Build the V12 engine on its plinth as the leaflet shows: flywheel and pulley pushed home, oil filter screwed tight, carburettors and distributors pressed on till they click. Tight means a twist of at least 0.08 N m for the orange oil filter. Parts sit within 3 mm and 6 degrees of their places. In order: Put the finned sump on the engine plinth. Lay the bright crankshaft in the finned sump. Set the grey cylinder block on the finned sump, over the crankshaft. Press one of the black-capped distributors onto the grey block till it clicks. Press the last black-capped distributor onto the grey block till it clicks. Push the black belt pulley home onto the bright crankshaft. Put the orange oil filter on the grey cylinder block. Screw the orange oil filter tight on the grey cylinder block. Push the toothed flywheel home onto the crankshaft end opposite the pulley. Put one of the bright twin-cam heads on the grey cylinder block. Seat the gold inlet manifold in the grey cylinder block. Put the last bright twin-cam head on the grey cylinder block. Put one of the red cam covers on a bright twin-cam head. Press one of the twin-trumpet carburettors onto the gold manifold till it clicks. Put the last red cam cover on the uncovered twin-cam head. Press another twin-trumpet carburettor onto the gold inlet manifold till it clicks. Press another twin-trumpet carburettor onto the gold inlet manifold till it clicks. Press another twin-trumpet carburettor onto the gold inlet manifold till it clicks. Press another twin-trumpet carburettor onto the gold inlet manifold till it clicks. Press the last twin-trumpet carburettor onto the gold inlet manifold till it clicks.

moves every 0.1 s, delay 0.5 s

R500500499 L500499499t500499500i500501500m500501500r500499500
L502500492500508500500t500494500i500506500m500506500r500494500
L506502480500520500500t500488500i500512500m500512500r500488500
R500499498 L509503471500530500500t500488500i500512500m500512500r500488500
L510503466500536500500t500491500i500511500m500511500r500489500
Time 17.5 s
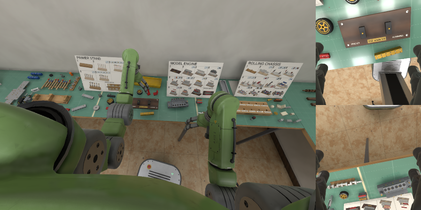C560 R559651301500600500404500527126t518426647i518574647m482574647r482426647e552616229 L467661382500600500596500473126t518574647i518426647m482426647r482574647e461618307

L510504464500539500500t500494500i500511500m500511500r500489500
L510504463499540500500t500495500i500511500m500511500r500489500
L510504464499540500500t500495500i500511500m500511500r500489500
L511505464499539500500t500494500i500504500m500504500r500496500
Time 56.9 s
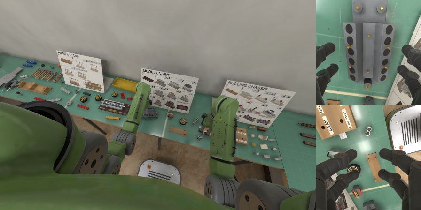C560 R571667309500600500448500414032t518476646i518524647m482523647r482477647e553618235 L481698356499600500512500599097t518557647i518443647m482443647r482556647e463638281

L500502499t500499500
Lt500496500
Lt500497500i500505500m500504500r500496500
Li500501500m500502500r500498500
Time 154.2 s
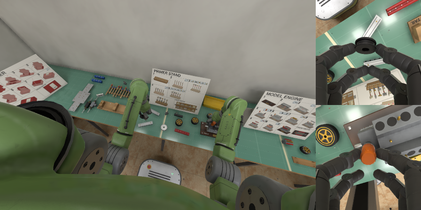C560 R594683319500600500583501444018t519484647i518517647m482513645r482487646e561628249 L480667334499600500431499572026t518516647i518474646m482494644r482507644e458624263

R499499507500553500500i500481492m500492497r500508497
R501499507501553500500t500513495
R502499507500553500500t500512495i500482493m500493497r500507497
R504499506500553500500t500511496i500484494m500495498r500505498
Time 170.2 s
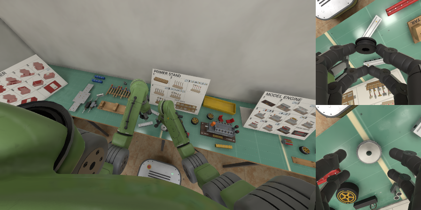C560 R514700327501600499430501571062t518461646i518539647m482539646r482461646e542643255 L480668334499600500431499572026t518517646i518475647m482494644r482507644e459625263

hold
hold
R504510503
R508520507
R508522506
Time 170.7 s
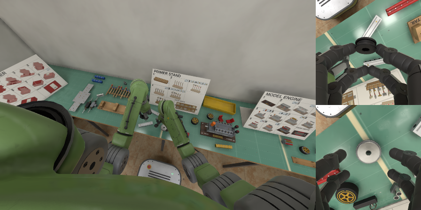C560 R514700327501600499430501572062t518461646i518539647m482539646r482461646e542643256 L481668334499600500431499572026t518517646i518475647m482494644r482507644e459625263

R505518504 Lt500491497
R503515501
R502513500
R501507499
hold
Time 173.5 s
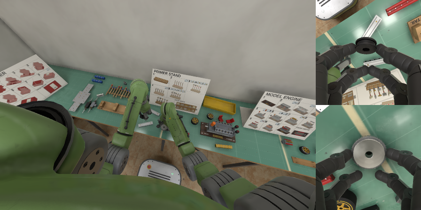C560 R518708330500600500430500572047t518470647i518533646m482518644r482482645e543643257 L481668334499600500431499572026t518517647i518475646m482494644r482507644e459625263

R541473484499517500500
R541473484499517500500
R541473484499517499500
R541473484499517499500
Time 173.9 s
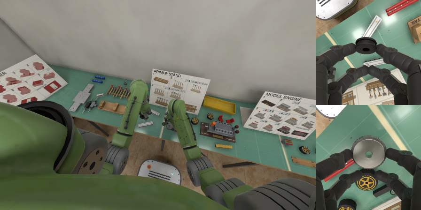C560 R530695325500600500444500583046t518470647i518532646m482517644r482482645e547644252 L480668334499600500431500572026t518517647i518475646m482494644r482507644e459625263

R541473485499517499500
R540474485499516499500
R536477486499515499500
R530480488499513499500
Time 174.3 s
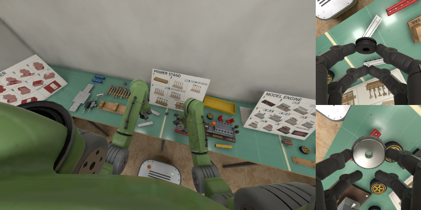C560 R547684318499600500466500594046t518470647i518532646m482517644r482482645e551644245 L480668334499600500431500572026t518517647i518475646m482494644r482507644e459625263

R523485491500510499500
R512491495
R504497498
hold
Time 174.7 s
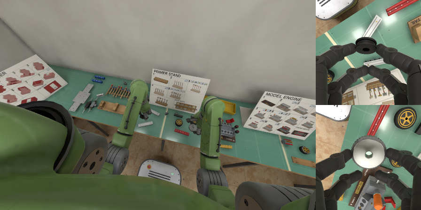C560 R565672311499600500492500600046t518470647i518532646m482517644r482482645e553637240 L480668334499600500431499572026t518517647i518475646m482494644r482507644e458625263

hold
hold
hold
R499499498
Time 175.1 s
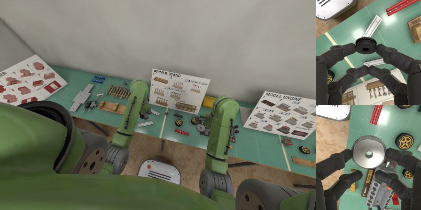C560 R572668309500600500501500600046t518470647i518532646m482517644r482482645e554633240 L480668334499600500431499572026t518517647i518475646m482494644r482507644e458625263

hold
hold
hold
B501497500
B503488500
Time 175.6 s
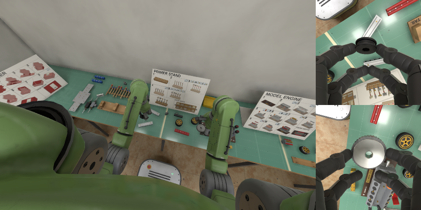C560 R572668309500600500501500600046t518470647i518532646m482517644r482482645e554633239 L480668334499600500431499572026t518517647i518475646m482494644r482507644e458625263

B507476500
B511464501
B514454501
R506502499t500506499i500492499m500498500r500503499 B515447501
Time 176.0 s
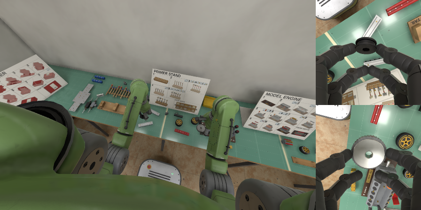C560 R572668309500600500501500600046t518470647i518532646m482517644r482482645e554633239 L480668334499600500431499572026t518517647i518475646m482494644r482507644e459625263

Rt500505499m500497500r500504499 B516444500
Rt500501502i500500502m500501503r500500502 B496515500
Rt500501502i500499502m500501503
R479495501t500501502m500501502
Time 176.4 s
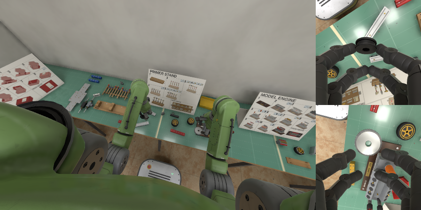C560 R573667309500600500501500600032t518476645i518524645m482517644r482482645e554633239 L482668334500600500431500572026t518517647i518475646m482494644r482507644e459625263

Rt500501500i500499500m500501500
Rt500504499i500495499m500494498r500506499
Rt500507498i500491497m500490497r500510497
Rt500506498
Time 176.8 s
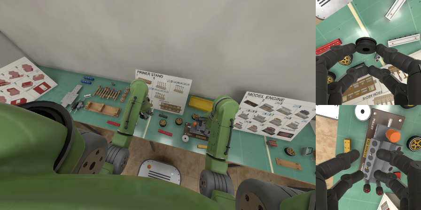C559 R562670309496600500501501600025t518480646i518520646m482517646r482483646e535633240 L471667335495600500431497572026t518517647i518475646m482494644r482507644e439625263

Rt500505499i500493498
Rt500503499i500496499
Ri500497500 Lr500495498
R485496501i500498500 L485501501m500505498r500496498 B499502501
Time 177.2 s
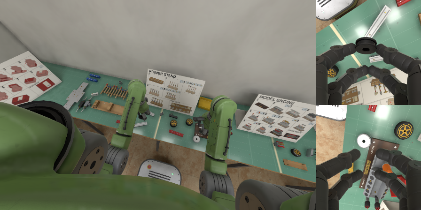C560 R577666308503600499501501600016t518484646i518516645m482513645r482487646e566633238 L486669334502600500431501572026t518517647i518475646m482494644r482507644e470625262

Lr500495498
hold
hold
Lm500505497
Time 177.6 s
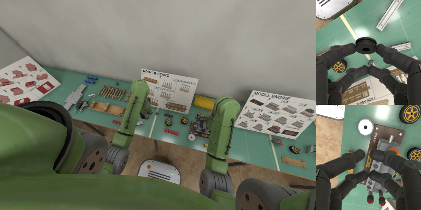C559 R569669309498600500501500600005t518489644i518509643m482508644r482492644e547633240 L478668334497600500431498572026t518517647i518475646m482494644r482507644e452625264

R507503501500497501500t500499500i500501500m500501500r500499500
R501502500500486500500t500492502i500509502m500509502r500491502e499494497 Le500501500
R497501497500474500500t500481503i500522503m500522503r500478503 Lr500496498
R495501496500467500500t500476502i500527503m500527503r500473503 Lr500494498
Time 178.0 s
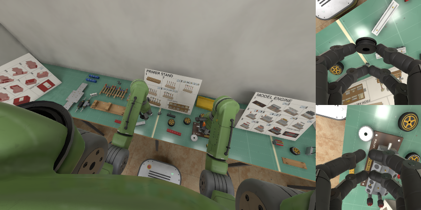C559 R573667309501600500501500600003t518489644i518508643m482508644r482492644e557633240 L482668334500600500431500572026t518517647i518475646m482494644r482507644e461625264

R497502495500463500500m500522501r500478501
R500502496501462500500t500490500 L500499499
R501504497500462500500i500505500
R501504498500462500500r500498500
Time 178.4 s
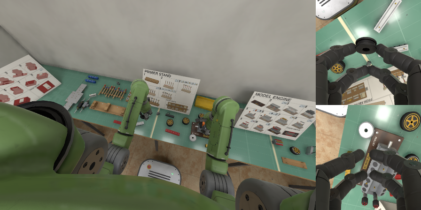C560 R572670308499600499481500598018t518482646i518515645m482515645r482485645e553632238 L481669334499600500431499572026t518517647i518475646m482494643r482507644e457626263

R500504497500462500500
R499503496500462500500
R498502496500462500500
R498503496500462500500
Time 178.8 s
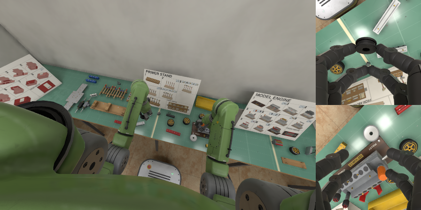C559 R572671307500600499432500573056t518463647i518536647m482536646r482464646e554631237 L481669334499600500431499572026t518517647i518475646m482494643r482506644e459626264

R499504496500462500500
R500504497500462500500
R500503497500462500500
R500503497500462500500
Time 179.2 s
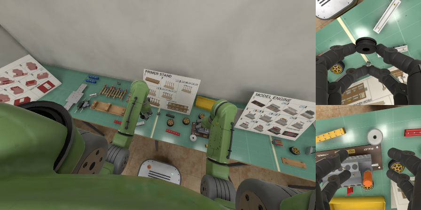C560 R572673306500600499403500524057t518463647i518536647m482537646r482463646e553629234 L481669334499600500431499572026t518517647i518475646m482494643r482506644e459626263

R499503497500462500500
R499503497500462500500
R499503497500462500500
R499503497500462500500
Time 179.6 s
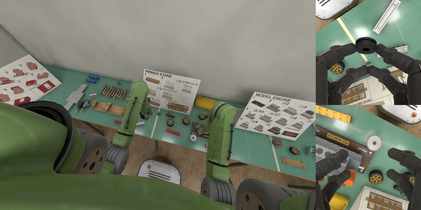C560 R572674305501600499406500467057t518463647i518536647m482537646r482463646e552627233 L481669334499600500431499572026t518517647i518475646m482494643r482506644e459626263

R499503497500462500500
R499504498501462500500
R499503498501462500500
R499503497500462500500
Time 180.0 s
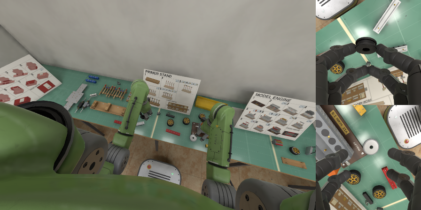C560 R572676304501600499433500426057t518463647i518536647m482537646r482463646e552625231 L481669334499600500431499572026t518517647i518475646m482494643r482506644e459626263

R499503497500462500500
R499504497500462500500
R500503498500462500500e499502497
R499503498500462500500
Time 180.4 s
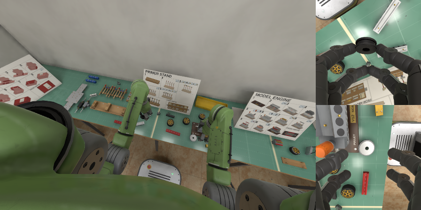C560 R571678304501600500491500400057t518463647i518536647m482537646r482463646e551623229 L481669334499600500431499572026t518517647i518475646m482494643r482506644e459626263

R499504498501462500500e499503497
R499504498501462500500e499501497
R499505498500463500500
R498510498500467500500
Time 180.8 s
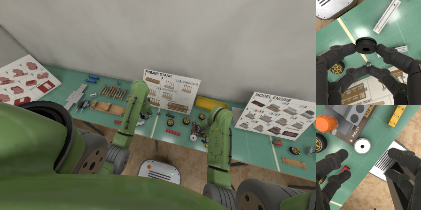C560 R571679303501600500547500412057t518463647i518536647m482537646r482463646e551622228 L481668334499600500431499572026t518517647i518475646m482494643r482506644e459626264

R496519498500475500500
R493532502500486500500
R491539507
R491535508501500500500
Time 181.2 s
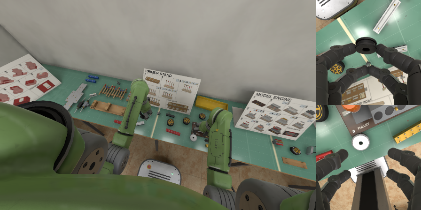C560 R571680303501600501587500450057t518463647i518536647m482537646r482463646e551622227 L481668334499600500431499572026t518517647i518475646m482494643r482506644e459626264

R494525507
R497512503
hold
hold
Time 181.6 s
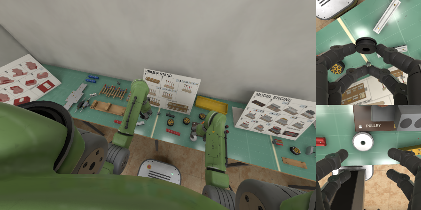C559 R568691304500600501596500473057t518463647i518536647m482537646r482463646e551624228 L481668334499600500431499572026t518517647i518475646m482494643r482506644e459626264

hold
R499510493
R498519488500499500500
R498520489500498500500
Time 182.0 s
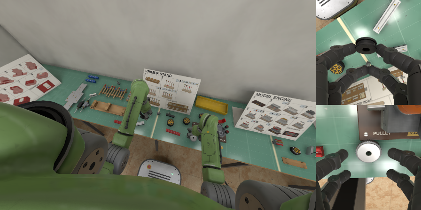C560 R566700306500600501596500473057t518463647i518536647m482537646r482463646e552628230 L481668334499600500431499572026t518517647i518475646m482494643r482506644e459626263

R499516493
R499515496
R499514498
R500508500
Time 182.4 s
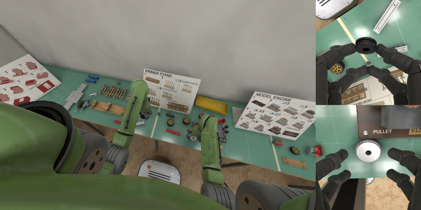C560 R566704304500600501596500473057t518463647i518536647m482537646r482463646e551629228 L481668334499600500431499572026t518517647i518475646m482494643r482506644e459626264

hold
hold
hold
hold
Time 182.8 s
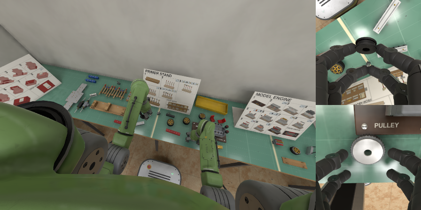C560 R566711302501600501597500474057t518463647i518536647m482537646r482463646e551631227 L481668334499600500431499572026t518517647i518475646m482494643r482506644e459626264

R500500500t500503500i500497500m500497500r500503500
Rt500509500i500492500m500492500r500508500
Rt500512500i500488500m500488500r500512500
Rt500512500i500488500m500488500r500512500
Rt500499499i500500499m500488500r500512500
Rt500503499i500496499m500499500r500501500
Rt500507498i500490498m500497499r500503499
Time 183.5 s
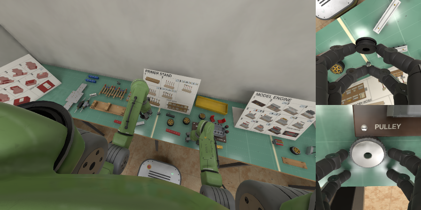C560 R566712302501600502597500474057t518463647i518536647m482537646r482463646e551632227 L481668334499600500431499572026t518517647i518475646m482494643r482506644e459626264

Rt500511498i500487498m500496498r500504498
hold
Ri500487497r500504498
R500496499r500502499
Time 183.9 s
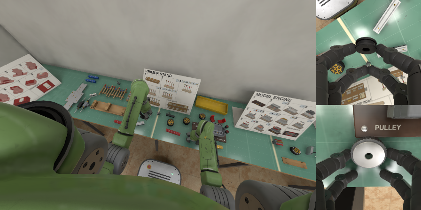C560 R566712302501600502597500474048t518469648i518533648m482524646r482476647e551632227 L481668334499600500431499572026t518517647i518475646m482494643r482506644e459626264

R500484499
R500472499500502500500
R500470499500514500500
R499473499500526500500
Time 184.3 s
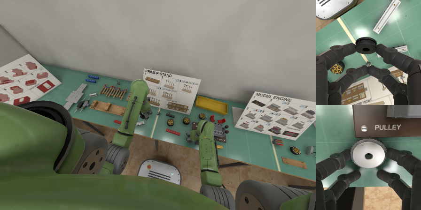C560 R566712302500600501597500474047t518470647i518533647m482520645r482480645e551632227 L481668334499600500431499572026t518517647i518475646m482494643r482506644e459626264

R499476499500534500500
R500477500500537500500
R500479500499538500500
R500478500499538500500
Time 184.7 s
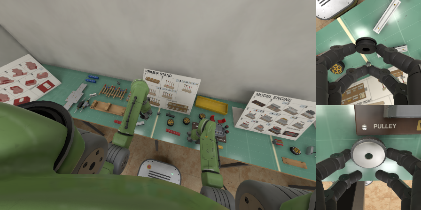C560 R566705302501600502596500473047t518470647i518532647m482518645r482482644e551630226 L481668334499600500431499572026t518517647i518475646m482494643r482506644e459626263

R500477500500538500500
R500478499500538500500
R501480500499538500500
R502482502499538500500
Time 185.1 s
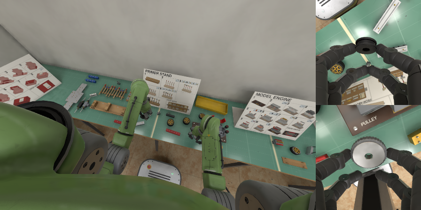C560 R566695302501600502574500433047t518470647i518532647m482518645r482482644e551628225 L481668334499600500431499572026t518517647i518475646m482494643r482506644e459626264

R506485505500538500500e501497510
R510487507500538500500e502498512
R509485508500538500500e503499513
R506482507500538500500e503498513
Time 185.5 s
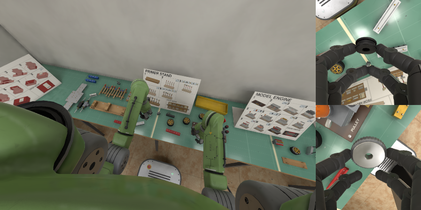C560 R566684302502600501519500402047t518470647i518532647m482518645r482482644e551627226 L481668334499600500431499572026t518517647i518475646m482494643r482506644e459626264

R505481506500537500500
R505481505500534500500
R504484504500528500500
R502488503500521500500
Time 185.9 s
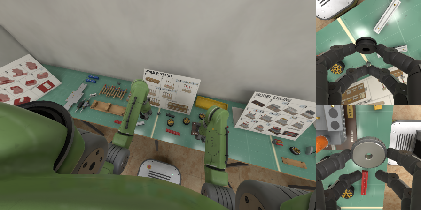C560 R569678305501600500462500407047t518470647i518532647m482518645r482482644e552627231 L481668334499600500431499572026t518517647i518475646m482494643r482506644e459626264

R501494502500511500500
R500498500
hold
R500499499500500500500
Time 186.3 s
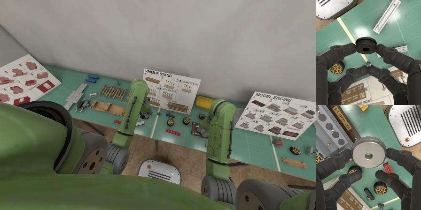C560 R571671307501600499424500435047t518470647i518532647m482518645r482482644e553626235 L481668334499600500431499572026t518517647i518475646m482494643r482506644e459626263

R500499499
B503492500
B507479500
B512465500
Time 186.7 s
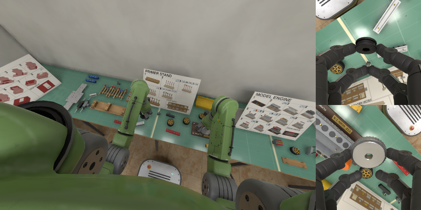C560 R572668309501600499412500452047t518470647i518532647m482518645r482482644e553625237 L481668334499600500431499572026t518517647i518475646m482494643r482506644e459626263

B515455499
B516450499
B516452499
B514459500
B510470500
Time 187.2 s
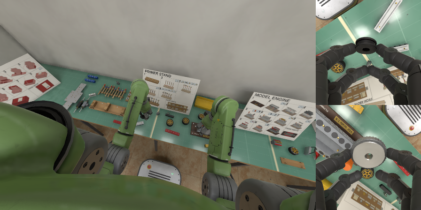C560 R574667309502600499412501452047t518470647i518532647m482518645r482482644e560625237 L483668334500600500431500572026t518517647i518475646m482494643r482506644e465626264

B504485500
hold
hold
hold
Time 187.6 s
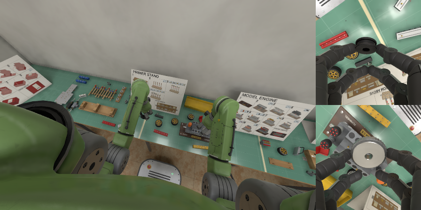C560 R571669309500600499412500452047t518470647i518532647m482518645r482482644e553625237 L480668334498600500431499572026t518517647i518475646m482494643r482506644e458626264

hold
hold
hold
hold
